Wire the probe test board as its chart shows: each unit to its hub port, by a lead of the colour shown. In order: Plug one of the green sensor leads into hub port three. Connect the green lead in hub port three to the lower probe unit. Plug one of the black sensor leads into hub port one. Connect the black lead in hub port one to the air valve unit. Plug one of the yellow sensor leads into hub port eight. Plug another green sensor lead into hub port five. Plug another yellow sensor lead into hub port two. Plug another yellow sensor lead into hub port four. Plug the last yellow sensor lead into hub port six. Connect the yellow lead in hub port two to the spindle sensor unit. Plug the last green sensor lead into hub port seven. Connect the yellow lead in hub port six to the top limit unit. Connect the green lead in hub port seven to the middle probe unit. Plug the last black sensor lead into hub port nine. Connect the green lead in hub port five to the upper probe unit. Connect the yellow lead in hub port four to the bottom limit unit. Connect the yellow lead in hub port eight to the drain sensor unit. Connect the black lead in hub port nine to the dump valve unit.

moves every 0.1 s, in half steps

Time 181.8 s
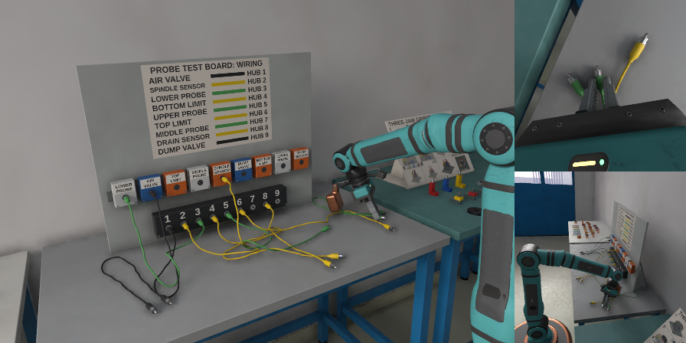C518 R599645559542589482461500408013

hold
R502496499
R501492497
R502480495
R501466488500496500500
R500446476500490500500
R497428460500484500500
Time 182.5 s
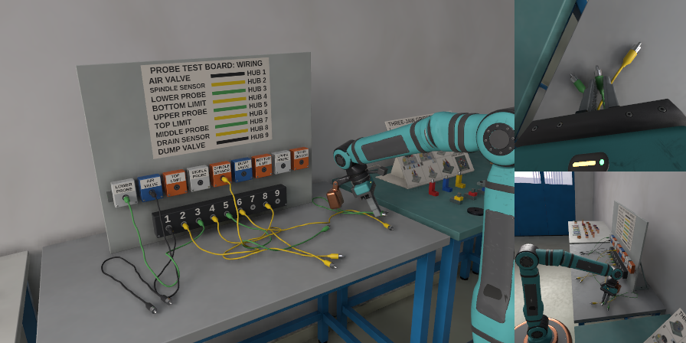C518 R599640558542589483463500407013

R489412444500474500500
R480402435500464500500
R463394443500454500500
R450388456500448500500
R435384473500446500500
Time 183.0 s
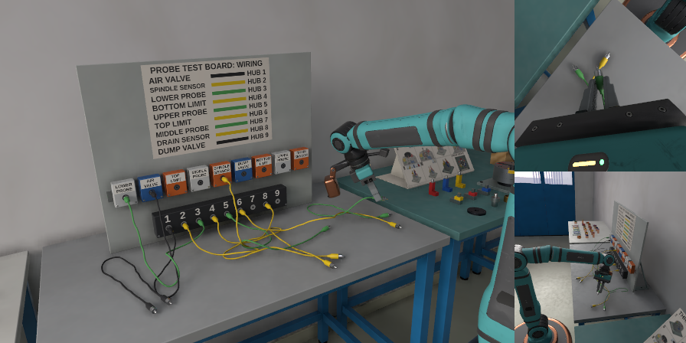C518 R593620547545589495490500401013

R427384482500444500500
R417394486500440500500
R410412487500434500500
R401438488500428500500
R392462487500422500500
